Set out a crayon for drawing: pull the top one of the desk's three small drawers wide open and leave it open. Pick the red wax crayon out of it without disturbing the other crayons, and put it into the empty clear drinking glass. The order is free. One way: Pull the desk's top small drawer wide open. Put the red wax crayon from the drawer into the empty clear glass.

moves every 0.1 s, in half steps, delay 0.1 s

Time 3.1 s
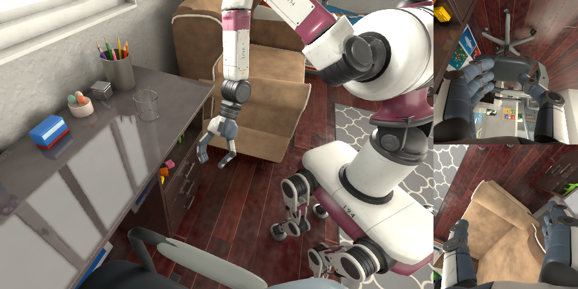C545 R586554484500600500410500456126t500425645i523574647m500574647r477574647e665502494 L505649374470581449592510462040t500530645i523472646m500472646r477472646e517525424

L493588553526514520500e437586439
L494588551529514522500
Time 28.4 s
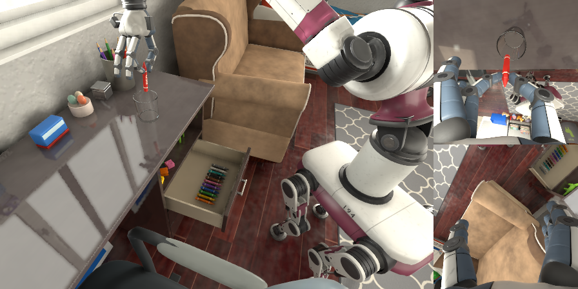C545 R586553484500600500410500456126t500425645i523574647m500574647r477574647e665502494 L452586408509597477552515584006t500512644i523421645m500489645r477422645e525522434

L502500501502500501500
hold
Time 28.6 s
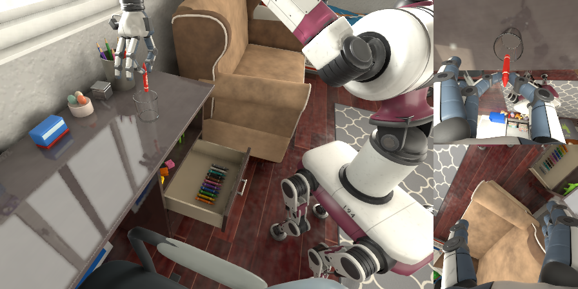C545 R587553484500600500410500456126t500425645i523574647m500574647r477574647e665502494 L452586408509597478552514584006t500512644i523421645m500489645r477422645e525522434

L498506499
L494528499
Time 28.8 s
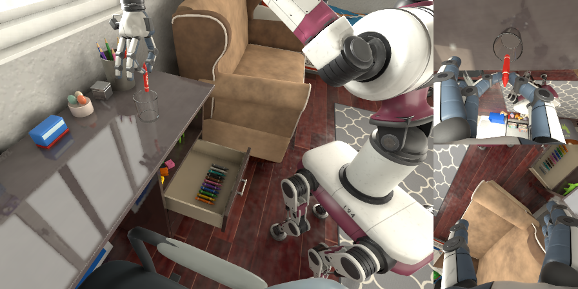C545 R586553484500600500410500456126t500425645i523574647m500574647r477574647e665502494 L452586408509597478552514584006t500512644i523421645m500489645r477422645e525522434

L490554497
L490570497501502498500
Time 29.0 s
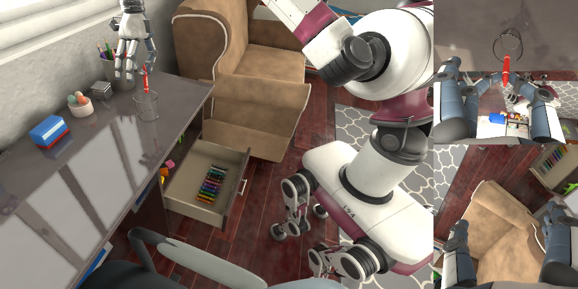C545 R587553484500600500410500456126t500425645i523574647m500574647r477574647e665502494 L452590408509597478552514584006t500512644i523421645m500489645r477422645e523525434

L490570497
L493562496
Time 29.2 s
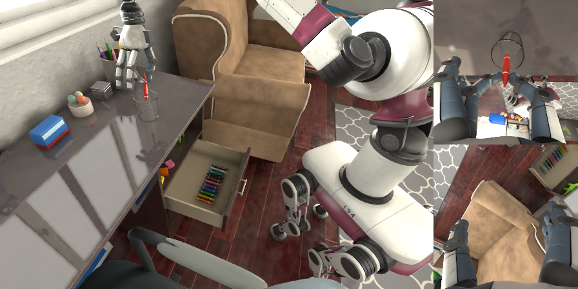C545 R586553484500600500410500456126t500425645i523574647m500574647r477574647e665502494 L450599408510597478553513584006t500512644i523421645m500489645r477422645e521528434

L496552495
L497540496
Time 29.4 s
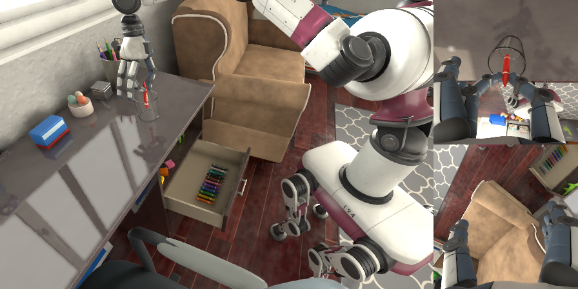C545 R586553484500600500410500456126t500425645i523574647m500574647r477574647e665502494 L450605407510597478553513584006t500512644i523421645m500489645r477422645e520531434

L499528497
L498516499
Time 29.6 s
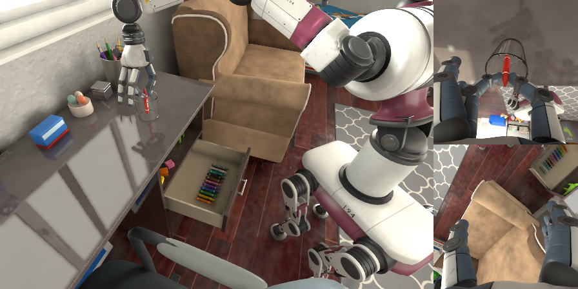C545 R586553484500600500410500456126t500425645i523574647m500574647r477574647e665502494 L449609407510597478553513584006t500512644i523421645m500489645r477422645e519532434

hold
L500500500
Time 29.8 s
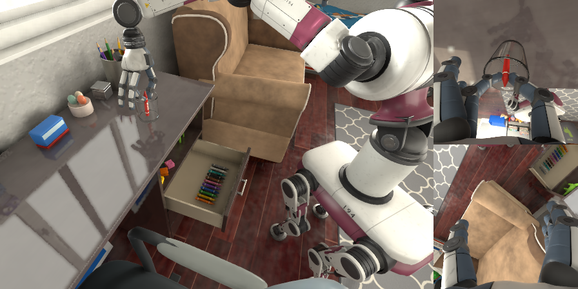C545 R586553484500600500410500456126t500425645i523574647m500574647r477574647e665502494 L449609407510597478553513584006t500512644i523421645m500489645r477422645e519533434

hold
Lt500493497m500511496
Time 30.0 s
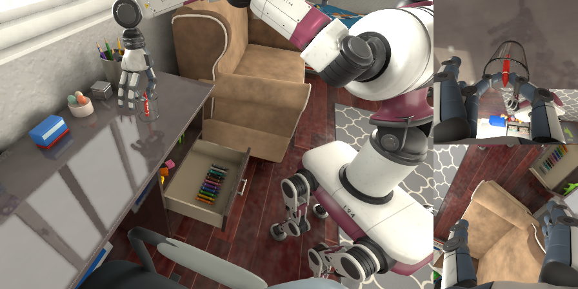C545 R586553484500600500410500456126t500425645i523574647m500574647r477574647e665502494 L449609407510597478553513584006t500512644i523421645m500489645r477422645e519532434

L500498500t500498499m500504499
L500496500t500501500m500499500
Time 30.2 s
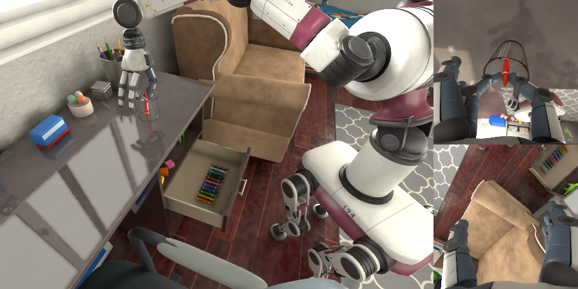C545 R586553484500600500410500456126t500425645i523574647m500574647r477574647e665502494 L449609407510597478553513584006t500512644i523421645m500488646r477422645e519532434

L500490500t500502500m500498500
L500482500t500503500m500497500
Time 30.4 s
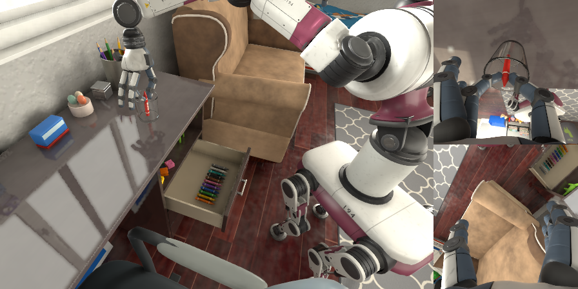C545 R586553484500600500410500456126t500425645i523574647m500574647r477574647e665502494 L449609407510597478553513584008t500513644i523421645m500487646r477422645e519532434

L500470500t500504500m500496500
L502456501t500513500i500488494m500488500r500488494e509484500
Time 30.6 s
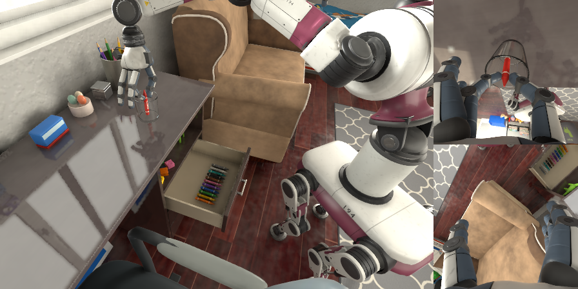C545 R586553484500600500410500456126t500425645i523574647m500574647r477574647e665502494 L449605407510597479553513584012t500515644i523421645m500485646r477422645e520530433

L505444498t500517500i500486492m500484500r500483491e513480502
L513434496i500487492r500481488
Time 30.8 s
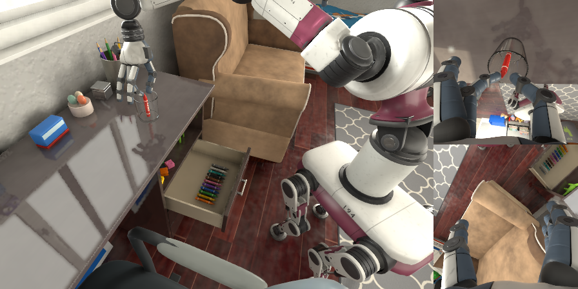C545 R586553484500600500410500456126t500425645i523574647m500574647r477574647e665502494 L450599407509597478553513584028t500523645i523412640m500477646r477413641e521528434

L529432488t500510500i500488490
L545434483i500487490r500492493
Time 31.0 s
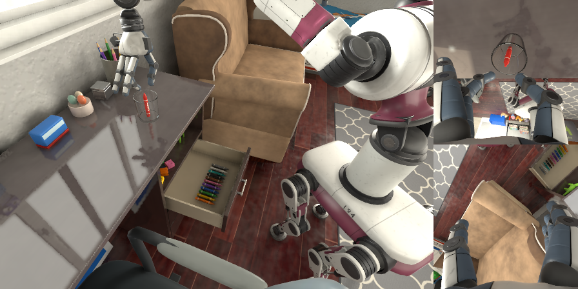C545 R586553484500600500410500456126t500425645i523574647m500574647r477574647e665501494 L452594406509597479553513584040t500529645i523410639m500471646r477405635e524524434

L555440481e545462523
L553446480e540486536
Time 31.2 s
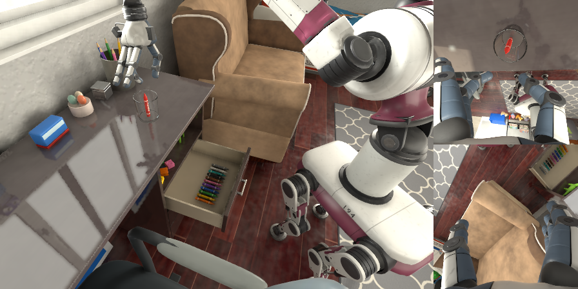C545 R586553484500600500410500456126t500425645i523574647m500574647r477574647e665501494 L457587404509597479553513584045t500532645i523404635m500470646r477404635e529519436

L544458484i500496496r500494495e532498534
L532468490i500497497
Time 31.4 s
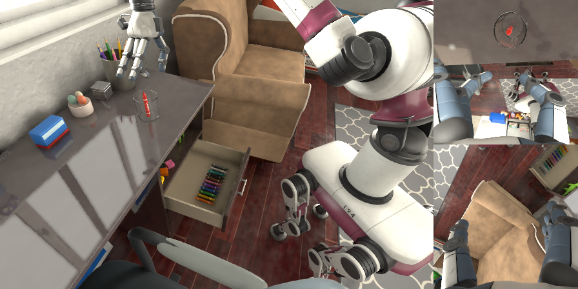C545 R586553484500600500410500456126t500425645i523574647m500574647r477574647e665502494 L462581402509597479553514584046t500532645i523400631m500469646r477402633e533518440

L519480494i500497497
hold
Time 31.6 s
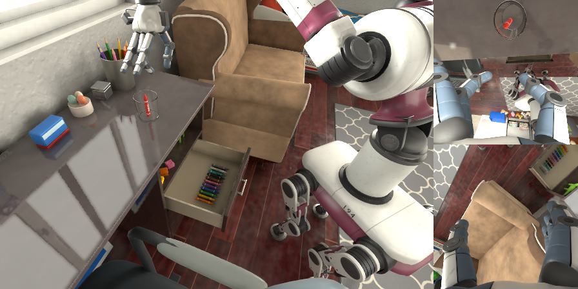C545 R586553484500600500410500456126t500425645i523574647m500574647r477574647e665502494 L466578401509597479553513584046t500533645i523401632m500469646r477399630e535517440

hold
hold
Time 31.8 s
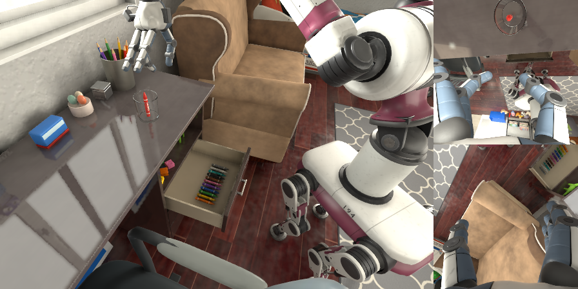C545 R587553484500600500410500456126t500425645i523574647m500574647r477574647e665502494 L466578401509597479553513584046t500533645i523400632m500469646r477398629e535517440

Li500496496
hold
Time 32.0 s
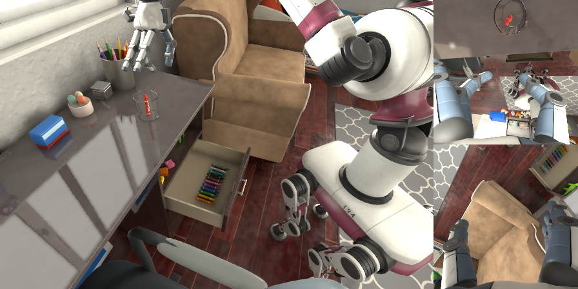C545 R586553484500600500410500456126t500425645i523574647m500574647r477574647e665502494 L466578401510597478553513584046t500533645i523400631m500469646r477397629e535517440

hold
hold
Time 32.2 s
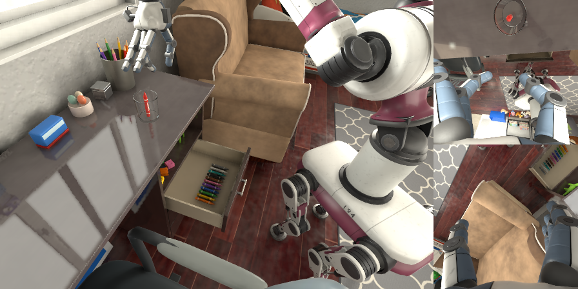C545 R587553484500600500410500456126t500425645i523574647m500574647r477574647e665502494 L466578401510597478553513584046t500533645i523400631m500469646r477397629e535517440

hold
hold
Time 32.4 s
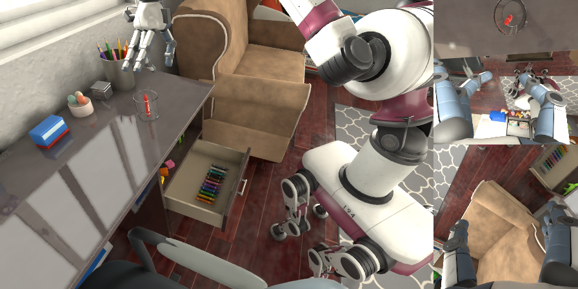C545 R586553484500600500410500456126t500425645i523574647m500574647r477574647e665502494 L466578401510597478553513584046t500533645i523400631m500469646r477397629e535517440

hold
hold
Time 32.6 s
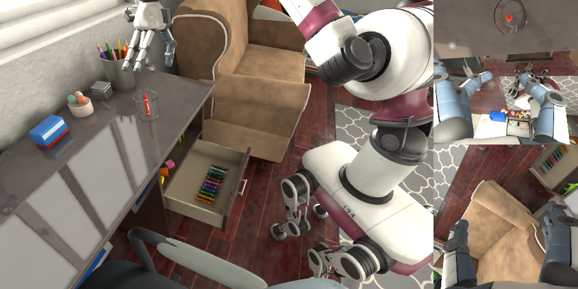C545 R586553484500600500410500456126t500425645i523574647m500574647r477574647e665502494 L466578401510597478553513584046t500533645i523400631m500469646r477397629e535517440

hold
hold
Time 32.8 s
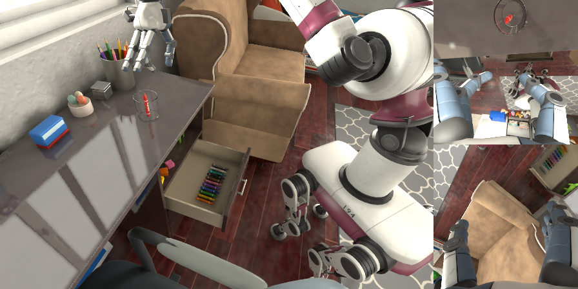C545 R586553484500600500410500456126t500425645i523574647m500574647r477574647e665502494 L466578401510597478553513584046t500533645i523400631m500469646r477397629e535517440

hold
hold
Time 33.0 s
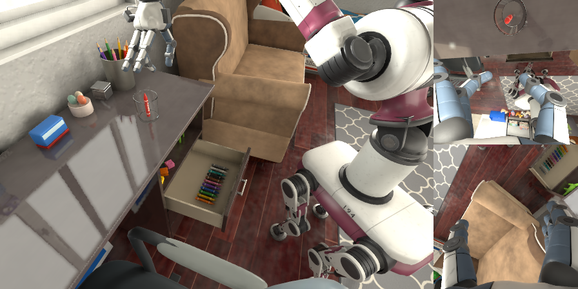C545 R586553484500600500410500456126t500425645i523574647m500574647r477574647e665502494 L466578401510597478553513584046t500533645i523400631m500469646r477397629e535517440

hold
hold
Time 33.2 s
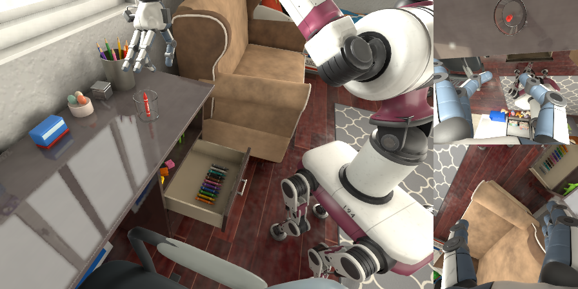C545 R586553484500600500410500456126t500425645i523574647m500574647r477574647e665502494 L466578401510597478553513584046t500533645i523400631m500469646r477397629e535517440

hold
hold
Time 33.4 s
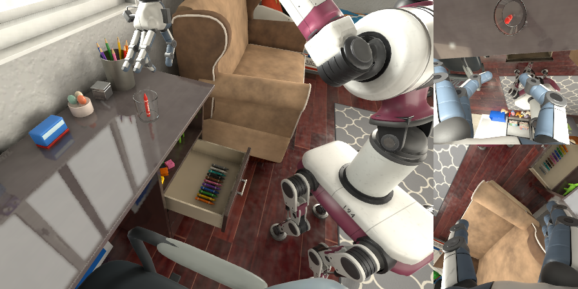C545 R586553484500600500410500456126t500425645i523574647m500574647r477574647e665502494 L466578401510597478553513584046t500533645i523400631m500469646r477397629e535517440

hold
hold
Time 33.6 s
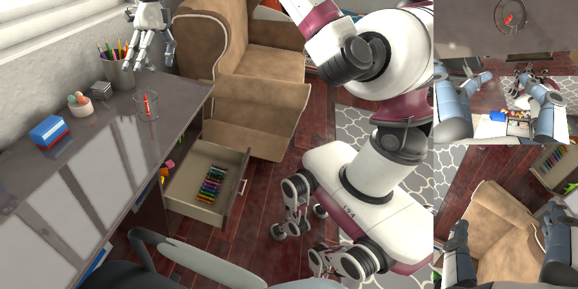C545 R586553484500600500410500456126t500425645i523574647m500574647r477574647e665502494 L466578401510597478553513584046t500533645i523400631m500469646r477397629e535517440

hold
hold
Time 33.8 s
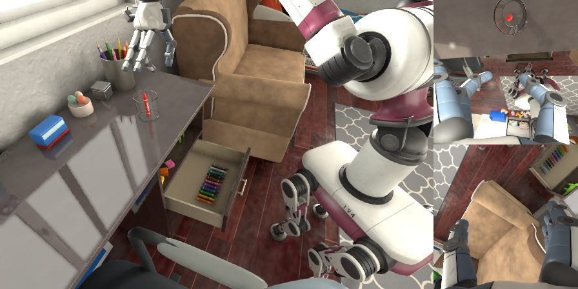C545 R586553484500600500410500456126t500425645i523574647m500574647r477574647e665502494 L466578401510597478553513584046t500533645i523400631m500469646r477397629e535517440

hold
hold
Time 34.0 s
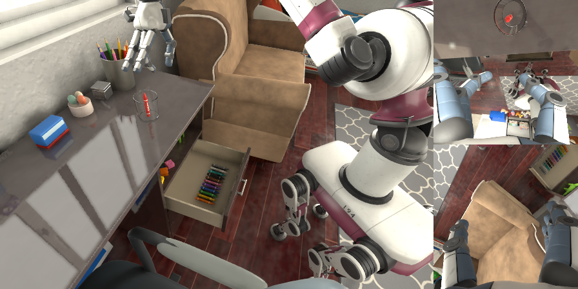C545 R586553484500600500410500456126t500425645i523574647m500574647r477574647e665502494 L466578401510597478553513584046t500533645i523400631m500469646r477397629e535517440

hold
hold
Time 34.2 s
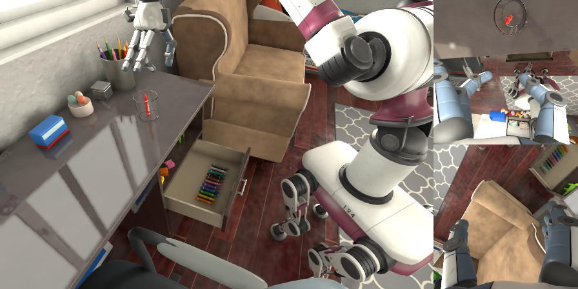C545 R586553484500600500410500456126t500425645i523574647m500574647r477574647e665502494 L466578401510597478553513584046t500533645i523400631m500469646r477397629e535517440

hold
hold
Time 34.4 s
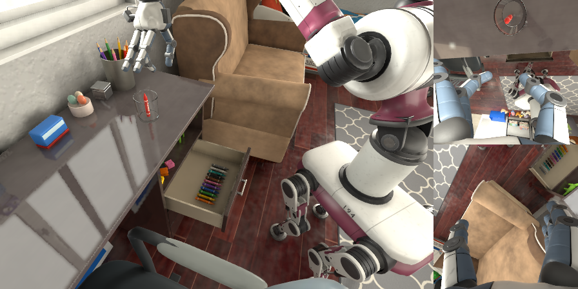C545 R586553484500600500410500456126t500425645i523574647m500574647r477574647e665502494 L466578401510597478553513584046t500533645i523400631m500469646r477397629e535517440

hold
hold
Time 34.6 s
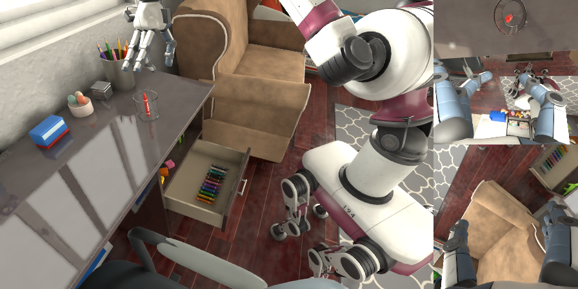C545 R586553484500600500410500456126t500425645i523574647m500574647r477574647e665502494 L466578401510597478553513584046t500533645i523400631m500469646r477397629e535517440

hold
hold
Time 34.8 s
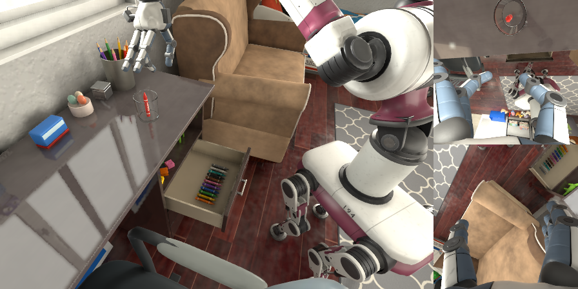C545 R586553484500600500410500456126t500425645i523574647m500574647r477574647e665502494 L466578401510597478553513584046t500533645i523400631m500469646r477397629e535517440

hold
hold
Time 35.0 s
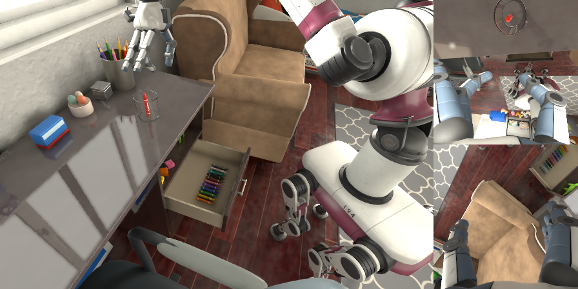C545 R586553484500600500410500456126t500425645i523574647m500574647r477574647e665502494 L466578401510597478553513584046t500533645i523400631m500469646r477397629e535517440

hold
hold
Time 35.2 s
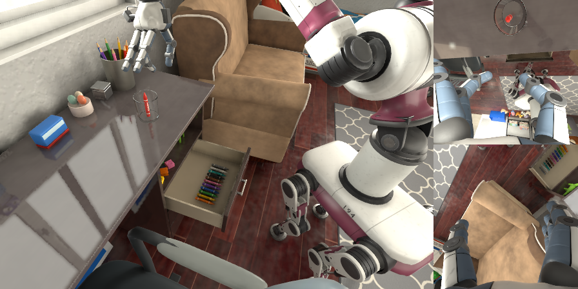C545 R586553484500600500410500456126t500425645i523574647m500574647r477574647e665502494 L466578401510597478553513584046t500533645i523400631m500469646r477397629e535517440

hold
hold
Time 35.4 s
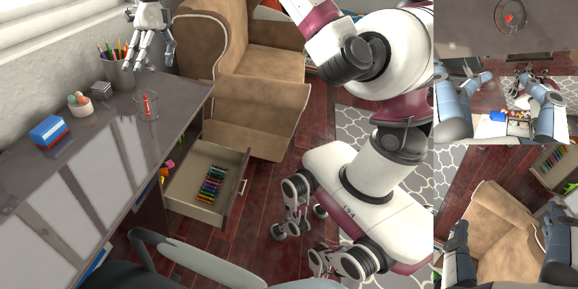C545 R586553484500600500410500456126t500425645i523574647m500574647r477574647e665502494 L466578401510597478553513584046t500533645i523400631m500469646r477397629e535517440

hold
hold
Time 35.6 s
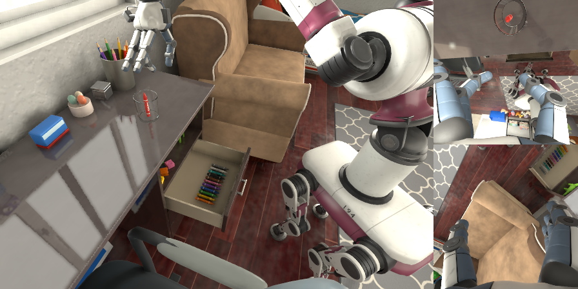C545 R586553484500600500410500456126t500425645i523574647m500574647r477574647e665502494 L466578401510597478553513584046t500533645i523400631m500469646r477397629e535517440

hold
hold
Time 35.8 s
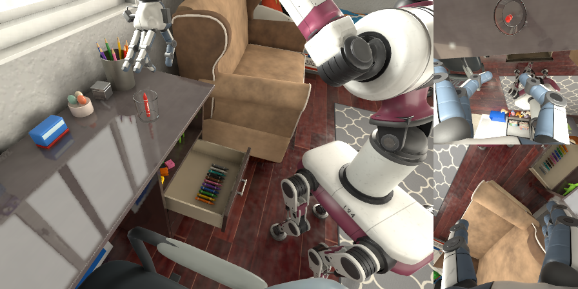C545 R586553484500600500410500456126t500425645i523574647m500574647r477574647e665502494 L466578401510597478553513584046t500533645i523400631m500469646r477397629e535517440

hold
hold
